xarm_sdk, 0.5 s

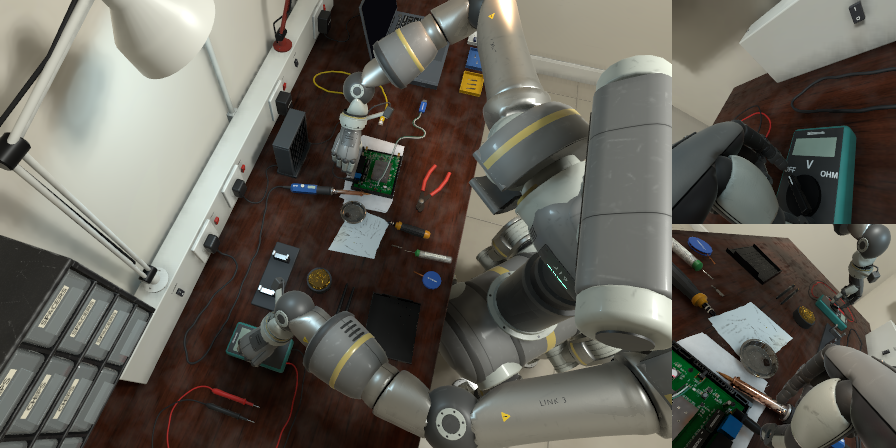R 324 -483 75, 0 0 -100, 69 73 0, 11, tips 12 22 104, 12 56 105, 5 37 62, -8 34 55, -18 33 50. L 707 -181 50, 0 0 -100, -100 1 0, 32, tips 13 -8 105, 13 -68 105, 5 -37 62, -8 -34 56, -18 -33 50. Camera 618 25 945, -19 -39 -90, -89 45 -1
right.set_servo_cartesian([323.6, -483.3, 75.4, -179.8, 0.0, 136.7])
right.set_gripper_position(120)
right.move_thumb(12.3, 22.3, 104.3)
right.move_index(12.4, 56.1, 105.0)
right.move_middle(5.4, 36.6, 62.4)
right.move_ring(-8.1, 33.6, 55.5)
right.move_little(-17.9, 32.7, 50.3)
left.set_servo_cartesian([706.6, -181.3, 50.2, 179.9, 0.0, -90.4])
left.set_gripper_position(336)
left.move_thumb(12.9, -7.8, 104.7)
left.move_index(13.1, -68.1, 105.3)
left.move_middle(5.1, -36.6, 62.4)
left.move_ring(-8.4, -33.6, 55.8)
left.move_little(-18.2, -32.5, 50.1)

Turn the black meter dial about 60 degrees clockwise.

right.set_servo_cartesian([323.5, -483.3, 75.6, -179.8, 0.0, 136.7])
right.set_gripper_position(122)
right.move_thumb(12.3, 22.1, 104.3)
right.move_index(12.0, 56.7, 105.0)
right.move_middle(5.4, 36.5, 62.4)
right.move_ring(-8.2, 33.7, 55.6)
right.move_little(-17.6, 33.4, 50.3)
left.set_servo_cartesian([706.8, -181.4, 41.2, 180.0, 0.0, -90.4])
left.set_gripper_position(217)
left.move_thumb(12.9, -14.9, 104.7)
left.move_index(13.1, -58.4, 105.4)
left.move_middle(5.1, -36.6, 63.0)
left.move_ring(-8.5, -34.4, 55.8)
left.move_little(-18.0, -32.6, 50.6)
